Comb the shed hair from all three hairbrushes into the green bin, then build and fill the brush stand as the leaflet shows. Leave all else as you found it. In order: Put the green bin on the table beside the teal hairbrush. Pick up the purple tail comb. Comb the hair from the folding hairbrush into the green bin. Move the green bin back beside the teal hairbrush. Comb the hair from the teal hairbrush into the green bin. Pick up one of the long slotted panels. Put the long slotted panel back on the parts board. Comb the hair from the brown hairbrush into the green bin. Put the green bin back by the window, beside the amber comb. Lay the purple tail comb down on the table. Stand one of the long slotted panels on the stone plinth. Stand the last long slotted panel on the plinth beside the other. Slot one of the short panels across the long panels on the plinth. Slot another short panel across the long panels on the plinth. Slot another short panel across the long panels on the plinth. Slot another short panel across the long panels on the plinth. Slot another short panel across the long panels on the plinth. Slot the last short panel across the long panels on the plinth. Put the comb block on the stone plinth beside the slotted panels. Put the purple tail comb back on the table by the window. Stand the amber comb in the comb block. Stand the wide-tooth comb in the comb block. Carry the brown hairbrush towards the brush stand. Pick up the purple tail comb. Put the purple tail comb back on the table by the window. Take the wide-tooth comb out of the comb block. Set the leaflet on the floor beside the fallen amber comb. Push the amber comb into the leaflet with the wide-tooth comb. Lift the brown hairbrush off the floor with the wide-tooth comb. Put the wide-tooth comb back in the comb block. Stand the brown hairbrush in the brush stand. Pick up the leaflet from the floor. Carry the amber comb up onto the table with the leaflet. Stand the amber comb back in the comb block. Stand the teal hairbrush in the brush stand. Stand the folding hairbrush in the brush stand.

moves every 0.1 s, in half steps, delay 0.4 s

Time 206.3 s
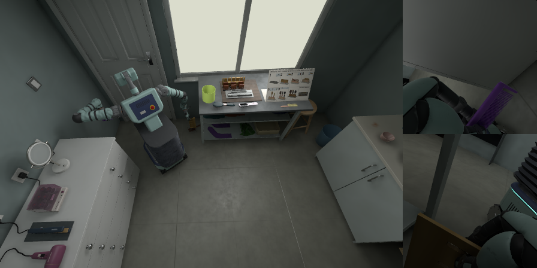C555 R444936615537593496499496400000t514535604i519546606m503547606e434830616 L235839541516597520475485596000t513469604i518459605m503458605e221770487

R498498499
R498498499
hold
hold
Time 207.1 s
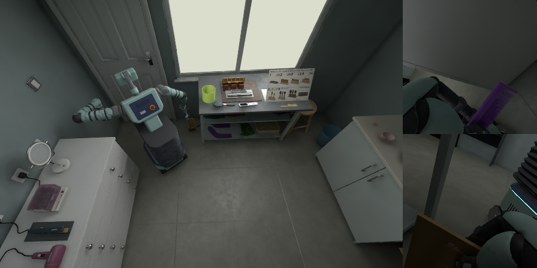C555 R442937613539592495499495400000t514535604i519546606m503547606e434831616 L235839541516597520475485596000t513469604i518459605m503458605e221770487

Lt500488496
R500498500
R500500500
hold
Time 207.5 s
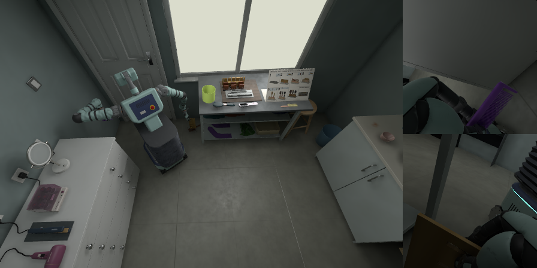C555 R442937613540592496500496400000t514535604i519546606m503547606e433831616 L235839541516597520475485596000t513469604i518459605m503458605e221770487

R501500498
R501502498
hold
R500502500
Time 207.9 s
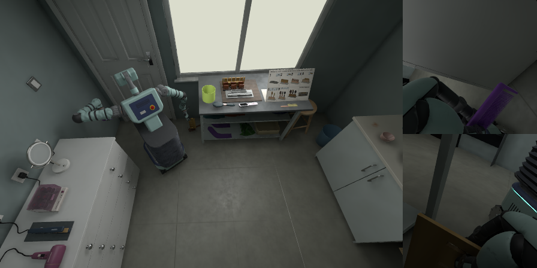C555 R442937614540592496500496400000t514535604i519546606m503547606e433831616 L235839541516597520475485596000t512469604i518459605m503458605e221770487

hold
R498504499t502517493m500493497
hold
hold
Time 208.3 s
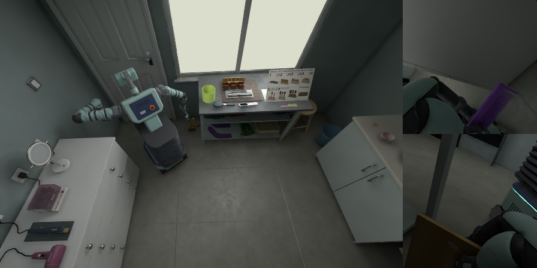C555 R443938614540591496500496400000t514535604i519546606m503547605e433832616 L234839541516597520475485596000t512469604i518459605m503458605e221770487

hold
R499502504499500502500
R499502509496500502500
R501504513493500500500
R500504517493500500500
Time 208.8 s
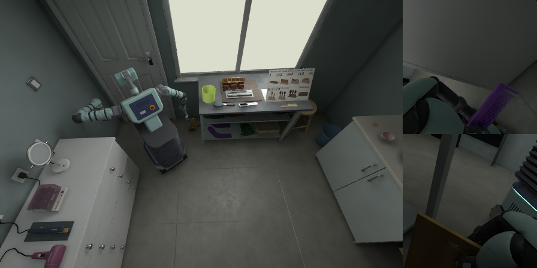C555 R442938614540591496500496400000t514535604i519546606m503547605e432832616 L234839541516597520475485596000t512469604i518459605m503458605e221770487

R498504516493500500500
R498504516492500501500
R500504517492500501500t500517493i497487495
R497504515493500500500
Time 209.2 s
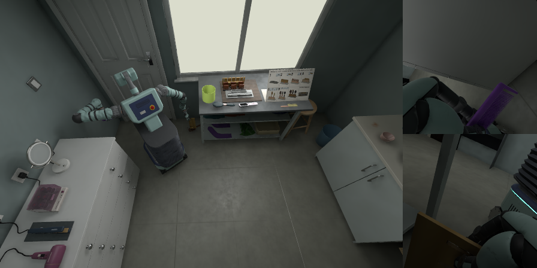C555 R443938615540591493500492400000t514535604i520546606m503547606e430833617 L234839541516597520475485596000t512469604i518459605m503458605e221770487

R496504512493500500500
R499502509
R498502503497500500500
hold
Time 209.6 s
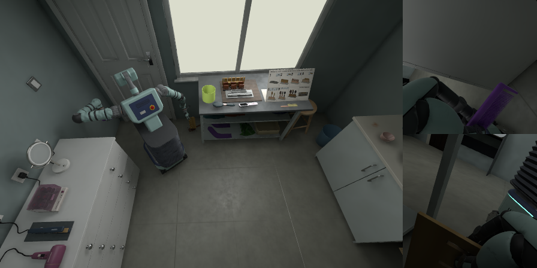C555 R443938619540591487500486401000t514535604i519547606m503547606e424837618 L234839541516597520475485596000t512469604i518459605m503458605e221770487

Ri499486494
hold
Lt502487496
hold
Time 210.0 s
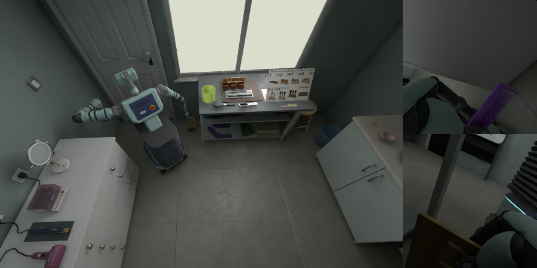C555 R442938621540590484500482402000t514535604i517547606m503547606e418840619 L234839541516597520475485596000t512469604i518459605m503458605e221770487

R500502493503500500500
R501500488506500499500
R500500486507500500500
R501500481509500501500t500517493i502486494m501492496
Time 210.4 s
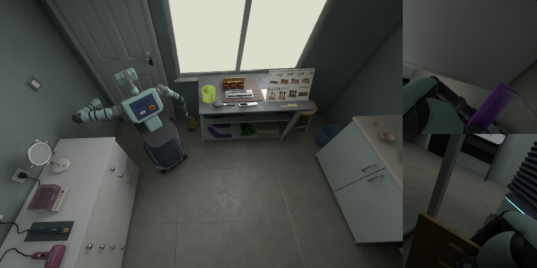C555 R442938621540590484500482402000t513535604i515546606m503547606e417840619 L234839541516597520475485596000t512469604i518459605m503458605e221770487

R499500480509500501500
R501500481508500503500
R502500487506500502500t499517493i498488495
R500502493
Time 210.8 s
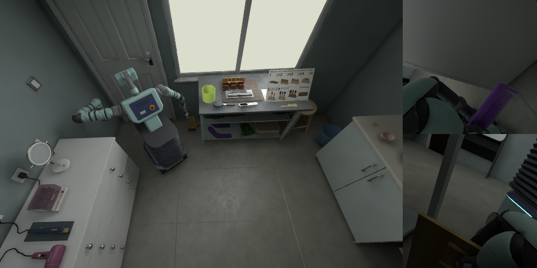C555 R442938620541590487501485401000t513535604i515546606m503547606e422838618 L234839541516597520475485596000t513469604i518459605m503458605e221770487

R501502496502500501500
R500504497
hold
R500504500
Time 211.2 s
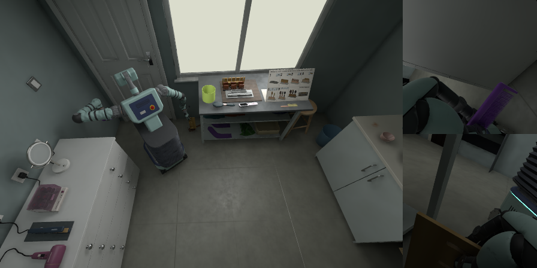C555 R442938616541591492501491400000t514534604i520546606m503546605e428834617 L234839541516597520475485596000t513469604i518459605m503458605e221770487

R500506500
hold
hold
R498502499
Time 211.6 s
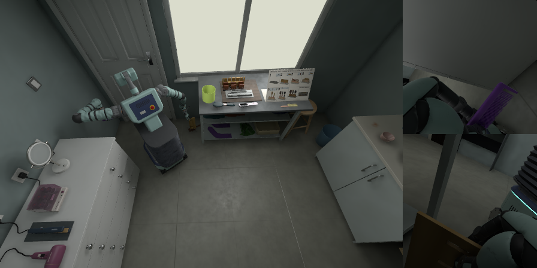C555 R442938616540591493501491400000t514534604i520546606m503546605e429834617 L234839541516597520475485596000t513469604i518459605m503458605e221770487

R498500499
R501496498
R503492500500498500500
R507490497500492500500
